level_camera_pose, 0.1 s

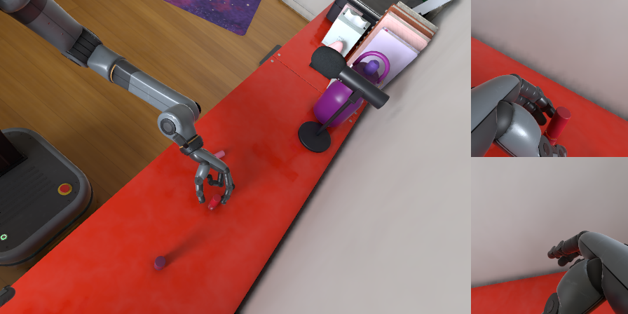R -149 474 -39, 62 65 44, 56 1 -83, 96, tips 17 -13 122, 29 106 124, 6 107 125, -18 107 121. L 131 705 250, 8 55 -83, -100 1 -9, 38, tips 17 -19 124, 26 -74 125, 6 -74 125, -13 -40 66. Camera 1411, 23 86 46, 96 -26 0
R463618240562565544556501417096t500500500i500500500m500500500r500500500 L533676313508555417400501491038t500500500i500500500m500500500r500500500

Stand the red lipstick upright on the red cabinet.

L533676313508555417400501491037i500501500m500501500
